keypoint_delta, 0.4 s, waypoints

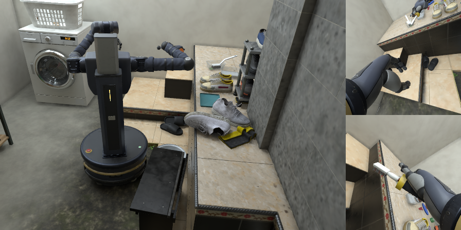R 103 726 2141, 47 85 24, 41 -46 79, 0, tips 65 96 79, 22 51 88, 5 47 83, -12 44 78, -29 46 70. L -445 708 2178, 19 98 -7, -88 14 -44, 34, tips 15 -22 124, 24 -71 126, 7 -71 125, -10 -40 66, -21 -39 60. Base. Camera 1564, 3 53 85, 100 -6 0

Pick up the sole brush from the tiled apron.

R593512473540477494542471489t500498501i500499497m500499494r500500496l500500499 L500500501503498501495500498t500499500i500500500r500500499l499499499 B500500500
